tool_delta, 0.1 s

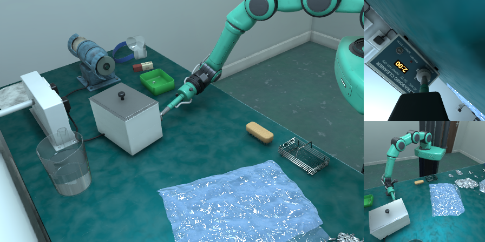R -138 657 926, -70 22 -68, 57 75 -34, 40. Camera 704, -5 59 81, 100 8 0

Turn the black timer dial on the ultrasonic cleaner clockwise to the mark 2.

R499499453500500500500
